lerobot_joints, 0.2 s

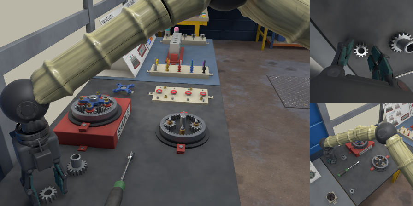R joints 117 -2 43 70 -43 -62 80, 859 129 32, 1 0 -100, -52 -85 0, 52. Torso joints 560. Base. Camera 456 475 509, 32 -82 -47, -93 -36 0
{"j1.pos": 117.1, "j2.pos": -1.9, "j3.pos": 43.5, "j4.pos": 70.0, "j5.pos": -43.2, "j6.pos": -62.3, "j7.pos": 79.6, "grip.pos": 46, "t1.pos": 559.7, "forward.pos": 0.0, "left.pos": 0.0, "turn_left.pos": 0.0}

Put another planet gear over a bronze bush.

{"j1.pos": 117.1, "j2.pos": -1.9, "j3.pos": 43.5, "j4.pos": 70.0, "j5.pos": -43.2, "j6.pos": -62.3, "j7.pos": 79.6, "grip.pos": 10, "t1.pos": 559.7, "forward.pos": 0.0, "left.pos": 0.0, "turn_left.pos": 0.0}
